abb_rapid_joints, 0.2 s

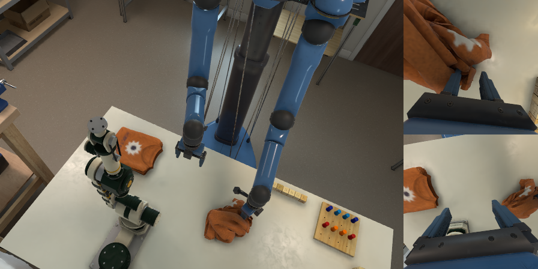R joints -17 21 93 0 -114 17, 528 -76 1002, 0 0 -100, 0 100 0, 94. L joints 3 28 49 0 -77 62, 586 239 824, 0 0 -100, -91 43 0, 43. Torso joints 790. Base. Camera 1089 83 2103, -53 -12 -84, -36 93 9
T_ROB_R: MoveAbsJ [-17.3,21.1,93.1,0.0,-114.2,17.3], vmax, fine, tool0;
T_ROB_R: g_MoveTo 94.0;
T_ROB_L: MoveAbsJ [2.7,28.5,48.8,0.3,-77.4,62.1], vmax, fine, tool0;
T_ROB_L: g_MoveTo 42.6;
Set_torso [790.4];
Set_base [0.0,0.0,0.0];

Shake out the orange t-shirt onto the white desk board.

T_ROB_L: MoveAbsJ [2.7,28.5,48.9,0.3,-77.5,62.1], vmax, fine, tool0;
T_ROB_L: g_MoveTo 3.6;
